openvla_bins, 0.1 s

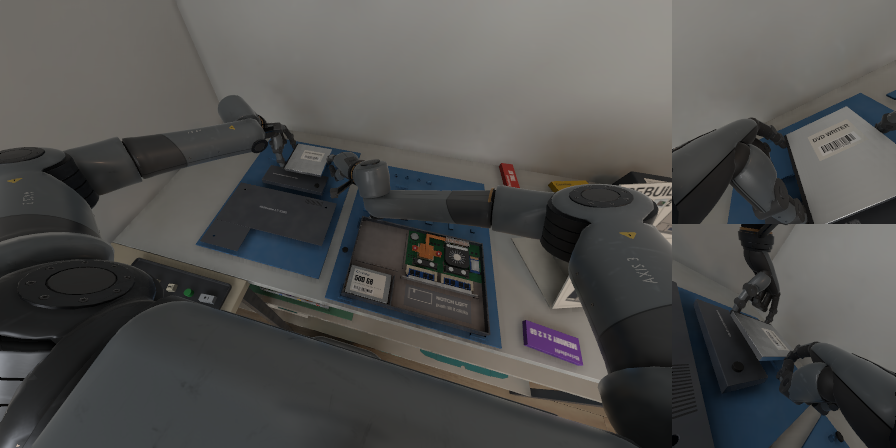R 10 -146 713, -12 26 96, -33 -92 21, 0, tips 35 77 94, 29 109 120, 6 40 65, -13 38 60. L -164 -233 745, 20 57 79, -16 82 -55, 55, tips 16 3 124, 28 -94 125, 6 -44 75, -13 -40 67. Base. Head 15 57. Camera 556, 0 -55 -84

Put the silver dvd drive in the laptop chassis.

128 128 128 128 128 128 0 128 128 128 128 128 128 128 128 128 128 128 128 128 128 128 128 128 128 146 128 128 128 128 128 128 128 128 128 128 128 128 128 128 128 128 128
